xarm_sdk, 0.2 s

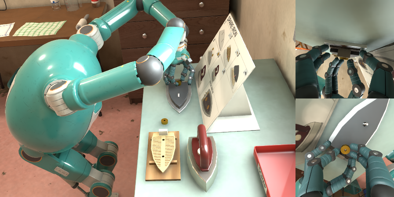R 493 18 50, 0 -1 -100, -77 -64 0, 24, tips 0 -21 146, 12 21 147, -12 20 147. L 492 47 23, -9 -79 -61, 99 -4 -9, 76, tips 0 47 145, 12 -47 147, -12 -46 146. Base. Camera 491 -1167 830, -9 80 -59, 99 4 -9
right.set_servo_cartesian([492.7, 18.1, 49.7, 179.8, -0.4, -50.4])
right.set_gripper_position(165)
right.move_thumb(0.0, -21.1, 145.7)
right.move_index(11.5, 20.8, 146.9)
right.move_middle(-11.5, 20.1, 146.7)
left.set_servo_cartesian([492.0, 46.6, 23.1, -171.3, 52.0, 94.4])
left.set_gripper_position(514)
left.move_thumb(0.0, 46.8, 145.3)
left.move_index(11.5, -47.4, 146.7)
left.move_middle(-11.5, -45.5, 146.4)
base.move(0.0, 0.0, 0.0)

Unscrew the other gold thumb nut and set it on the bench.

right.set_servo_cartesian([494.0, 17.5, 49.7, 179.8, -0.4, -78.9])
right.move_thumb(0.0, -21.1, 145.8)
right.move_index(11.5, 20.6, 146.9)
right.move_middle(-11.5, 20.4, 146.8)
left.set_servo_cartesian([491.2, 47.5, 15.9, -171.3, 51.6, 94.1])
left.set_gripper_position(414)
left.move_thumb(0.0, 20.8, 142.3)
left.move_index(11.5, -5.6, 137.6)
left.move_middle(-11.5, -45.9, 146.4)
